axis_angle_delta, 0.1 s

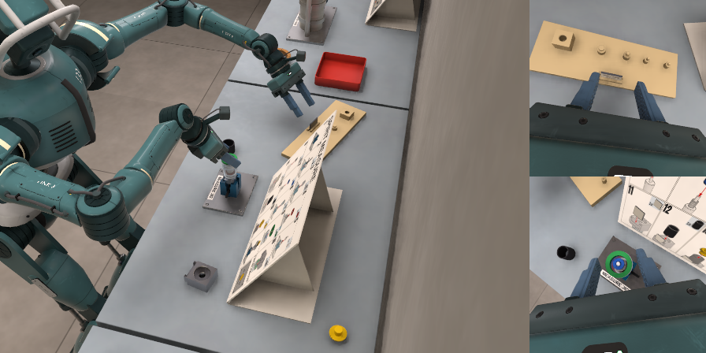R 472 94 136, 43 43 -80, 70 -72 -1, 55. L 602 409 80, 64 -24 -73, -36 -93 -1, 54. Base. Camera 818 -903 1092, -18 69 -70, 97 25 1

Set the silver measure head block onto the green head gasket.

right position: 0.0 0.0 0.0; gripper: 5.7
base: 0.0 0.0 0.0
